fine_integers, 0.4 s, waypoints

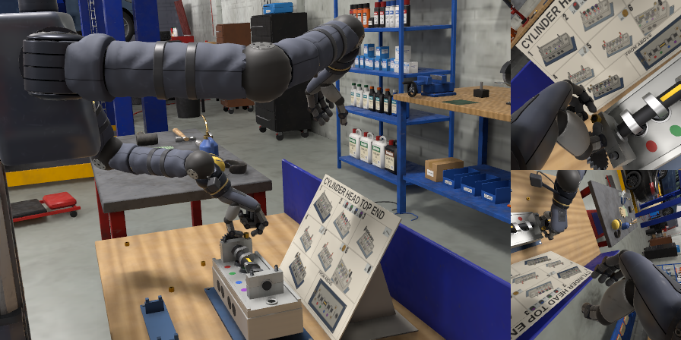R 640 -50 1234, 37 12 -92, -38 92 -4, 44, tips 15 17 124, 21 76 126, 4 76 125, -12 77 122, -27 78 110. L 474 115 927, -1 -1 -100, -99 12 1, 8, tips 17 -30 106, 18 -64 108, 6 -43 74, -10 -40 66, -21 -39 60. Base. Camera 54 -1274 1452, 30 92 -23, 95 -32 -5
63975,-5024,123426,-5448,26862,563,4431,1473,1683,12405,2109,7639,12571,358,7589,12489,-1222,7690,12193,-2707,7848,10957,47429,11490,92694,20730,-23442,38,799,1730,-3045,10636,1826,-6356,10791,597,-4334,7435,-985,-3983,6601,-2092,-3938,5950,0,0,0

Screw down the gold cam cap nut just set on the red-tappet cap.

63993,-5042,123435,-5447,26856,561,4419,1457,1635,12403,2106,7718,12566,364,7656,12534,-1220,7621,12186,-2713,7863,10956,47179,11527,92656,27702,-14765,38,417,1734,-3202,10631,1826,-5956,10791,595,-4342,7454,-989,-3984,6614,-2105,-3946,5923,-1,7,3
